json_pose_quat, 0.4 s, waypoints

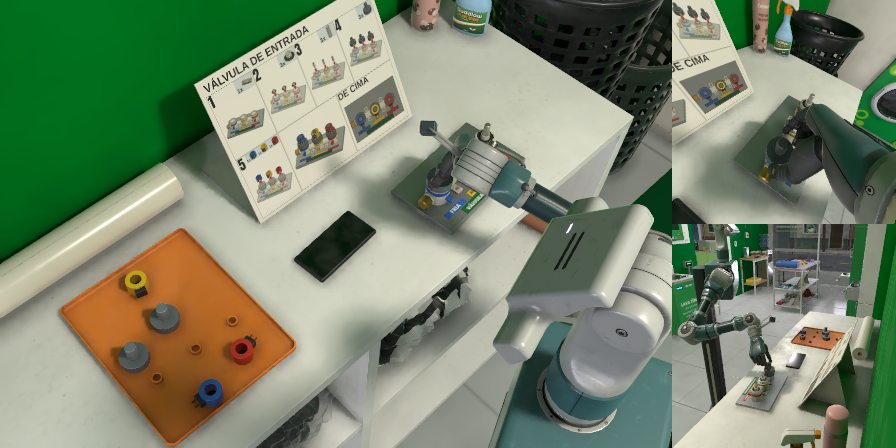R 342 -548 999, 41 -3 -91, -10 -99 -1, 35, tips 15 12 124, 15 80 125, 6 44 74, -10 40 66, -21 40 59. Base. Camera 147 392 2127, 23 -54 -81, -91 -41 1
{"arm": {"position": [0.342, -0.548, 0.999], "rotation": [0.006, 0.976, -0.051, 0.212], "gripper": 0.035, "thumb": [0.015, 0.012, 0.124], "index": [0.015, 0.080, 0.125], "middle": [0.006, 0.044, 0.074], "ring": [-0.010, 0.040, 0.066], "little": [-0.021, 0.040, 0.059]}, "base": [0.000, 0.000, 0.000]}

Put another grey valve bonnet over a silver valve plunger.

{"arm": {"position": [0.371, -0.508, 1.037], "rotation": [-0.013, 0.980, 0.041, 0.194], "gripper": 0.022, "thumb": [0.015, 0.021, 0.124], "index": [0.015, 0.071, 0.125], "middle": [0.006, 0.043, 0.074], "ring": [-0.010, 0.041, 0.065], "little": [-0.022, 0.040, 0.058]}}
